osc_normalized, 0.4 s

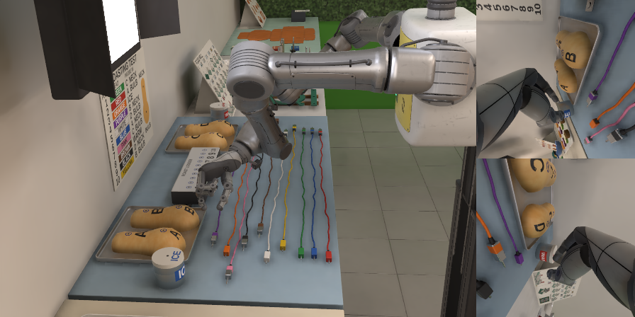R 607 -690 103, 12 -81 -57, 99 14 0, 12, tips 15 31 134, 16 70 135, 7 47 80, -11 44 72. L 604 116 102, -1 82 -58, -100 -1 0, 12, tips 15 -31 134, 16 -71 135, 7 -47 80, -11 -44 71. Base. Camera 359 1365 801, 12 -90 -41, -99 -11 -5

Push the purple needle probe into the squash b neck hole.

[-0.019, -0.008, -0.315, -0.009, -0.003, -0.033, 0.77, 0.000, 0.000, 0.000, 0.000, 0.000, 0.000, 0.000, 0.000, 0.000, 0.000, 0.000, 0.000, 0.004, 0.001, -0.226, 0.008, -0.010, -0.012, 0.77, 0.000, 0.000, 0.000, 0.000, 0.000, 0.000, 0.000, 0.000, 0.000, 0.000, 0.000, 0.000, 0.000, 0.000, 0.000]
